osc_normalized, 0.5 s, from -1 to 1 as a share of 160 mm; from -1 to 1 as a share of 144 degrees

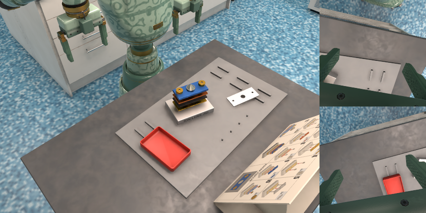R 351 -448 1171, 0 0 -100, 0 100 0, 110. L 348 -15 1069, 0 0 -100, 0 100 0, 110. Base. Camera 1023 -722 1668, -52 42 -74, 65 76 -2

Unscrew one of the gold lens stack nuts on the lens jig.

[0.001, -0.002, -0.001, 0.000, 0.000, 0.000, -1.00, 0.001, -0.002, 0.000, 0.000, 0.000, 0.000, -1.00, 0.270, -0.716, -0.041]
